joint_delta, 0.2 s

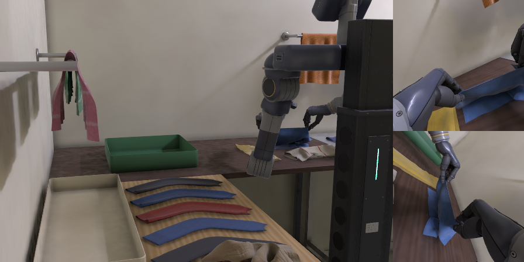R joints 49 30 -44 100 62 -72 -54, 536 -162 93, 42 18 -89, 45 81 38, 0, tips 15 41 124, 19 51 126, 4 43 123, -13 47 122, -27 49 109. L joints 17 17 -44 110 -4 -60 35, 537 29 92, 40 -31 -86, -91 0 -43, 0, tips 15 -38 126, 21 -52 126, 4 -50 126, -12 -47 122, -28 -49 110. Torso joints 474. Base. Camera -1286 880 468, 95 -26 -19, -26 -96 0

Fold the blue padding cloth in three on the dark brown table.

R523438491538463519486500t502518493i500486495m500499500r500500500l500500500 L518438493515470553476500t502478491i499514495m501506497r500499500l500500500 B500500500
